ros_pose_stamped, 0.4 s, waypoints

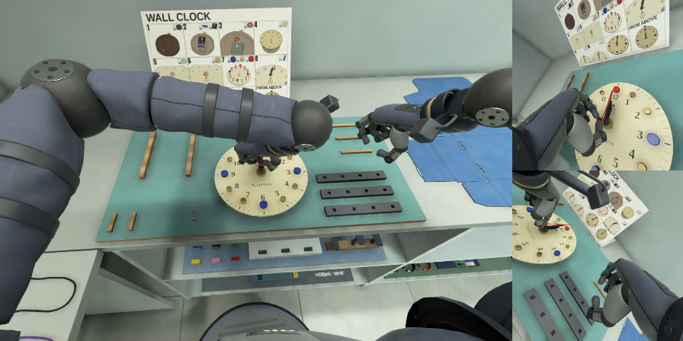R 424 -303 139, 0 0 -100, 93 36 0, 14, tips 17 27 106, 17 67 108, 7 43 74, -10 41 66, -22 39 60. L 458 -65 88, 0 0 -100, -79 -62 0, 1, tips 19 -34 106, 18 -56 108, 7 -44 65, -10 -42 58, -22 -41 53. Camera 123 -10 518, 59 -8 -80, -13 -99 0
right_pose: {position: {x: 0.4235, y: -0.3030, z: 0.1394}, orientation: {x: 0.565, y: 0.825, z: 0.002, w: 0.000}}
right_gripper: {position: 0.0135}
right_thumb: {thumb_x: 0.0172, thumb_y: 0.0265, thumb_z: 0.1058}
right_index: {index_x: 0.0172, index_y: 0.0670, index_z: 0.1075}
right_middle: {middle_x: 0.0067, middle_y: 0.0431, middle_z: 0.0741}
right_ring: {ring_x: -0.0099, ring_y: 0.0406, ring_z: 0.0658}
right_little: {little_x: -0.0216, little_y: 0.0391, little_z: 0.0595}
left_pose: {position: {x: 0.4577, y: -0.0653, z: 0.0880}, orientation: {x: 0.899, y: -0.438, z: -0.001, w: 0.002}}
left_gripper: {position: 0.0010}
left_thumb: {thumb_x: 0.0192, thumb_y: -0.0341, thumb_z: 0.1063}
left_index: {index_x: 0.0185, index_y: -0.0561, index_z: 0.1080}
left_middle: {middle_x: 0.0069, middle_y: -0.0441, middle_z: 0.0654}
left_ring: {ring_x: -0.0099, ring_y: -0.0419, ring_z: 0.0580}
left_little: {little_x: -0.0219, little_y: -0.0408, little_z: 0.0527}

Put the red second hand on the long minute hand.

right_pose: {position: {x: 0.4234, y: -0.3031, z: 0.1394}, orientation: {x: 0.565, y: 0.825, z: 0.002, w: 0.000}}
right_gripper: {position: 0.0138}
right_index: {index_x: 0.0169, index_y: 0.0669, index_z: 0.1074}
right_middle: {middle_x: 0.0067, middle_y: 0.0431, middle_z: 0.0743}
right_ring: {ring_x: -0.0099, ring_y: 0.0405, ring_z: 0.0653}
right_little: {little_x: -0.0214, little_y: 0.0392, little_z: 0.0593}
left_pose: {position: {x: 0.4591, y: -0.0626, z: 0.0846}, orientation: {x: 0.889, y: -0.458, z: -0.001, w: 0.002}}
left_gripper: {position: 0.0000}
left_thumb: {thumb_x: 0.0193, thumb_y: -0.0425, thumb_z: 0.1018}
left_index: {index_x: 0.0202, index_y: -0.0461, index_z: 0.1021}
left_middle: {middle_x: 0.0069, middle_y: -0.0450, middle_z: 0.0639}
left_ring: {ring_x: -0.0099, ring_y: -0.0429, ring_z: 0.0564}
left_little: {little_x: -0.0218, little_y: -0.0418, little_z: 0.0521}
